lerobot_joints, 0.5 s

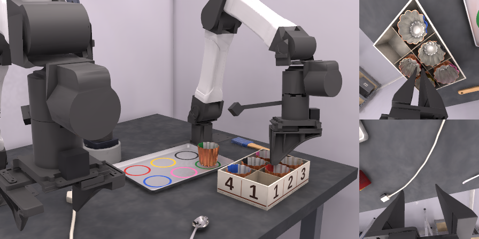R joints 2 26 72 83 91 0, 398 -294 121, -3 -1 -100, -3 100 -1, 75. L joints 6 13 104 56 86 54, 383 216 64, 12 -8 -99, -73 67 -14, 12. Camera 878 -463 386, -74 61 -27, 64 77 0
{"right_j1.pos": 1.5, "right_j2.pos": 26.5, "right_j3.pos": 72.1, "right_j4.pos": 83.1, "right_j5.pos": 90.8, "right_j6.pos": -0.1, "right_grip.pos": 100, "left_j1.pos": 6.4, "left_j2.pos": 12.7, "left_j3.pos": 103.7, "left_j4.pos": 56.1, "left_j5.pos": 86.2, "left_j6.pos": 54.5, "left_grip.pos": 16}

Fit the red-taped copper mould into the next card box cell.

{"right_j1.pos": 1.5, "right_j2.pos": 26.5, "right_j3.pos": 72.1, "right_j4.pos": 83.1, "right_j5.pos": 90.8, "right_j6.pos": -0.1, "right_grip.pos": 100, "left_j1.pos": 6.4, "left_j2.pos": 14.5, "left_j3.pos": 103.7, "left_j4.pos": 55.5, "left_j5.pos": 85.5, "left_j6.pos": 54.5, "left_grip.pos": 16}
